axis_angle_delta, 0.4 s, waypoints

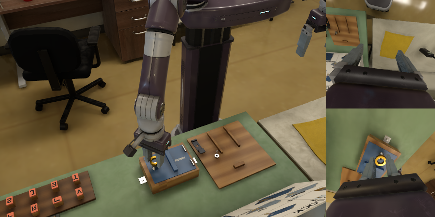R 488 -458 92, 1 1 -100, -72 -69 -1, 31. L 411 85 324, 0 0 -100, 0 100 0, 94. Base. Camera 1000 -579 818, -69 20 -70, 30 95 -2

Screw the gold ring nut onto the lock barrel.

right position: 0.0 -0.1 -0.3; rotation: -0.86 0.33 -0.38 0.3; gripper: 0.0
left position: 0.0 0.0 0.0
base: 0.0 0.0 0.0
